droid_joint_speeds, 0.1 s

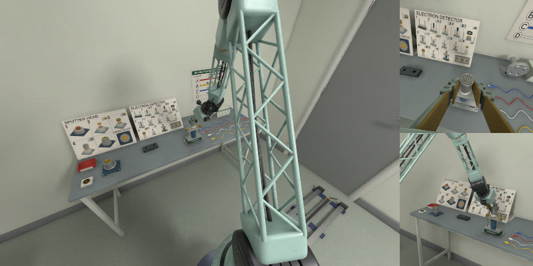R joints 23 36 119 126 24 30, 867 -231 209, 68 7 -73, 10 -99 0, 38. Torso joints 153. Base. Camera 55 168 776, 69 -39 -60, -49 -87 0

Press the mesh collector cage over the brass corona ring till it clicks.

[0.00, 0.03, 0.00, 0.07, 0.02, -0.07, 0.84, -0.001, 0.000, 0.000, 0.00]
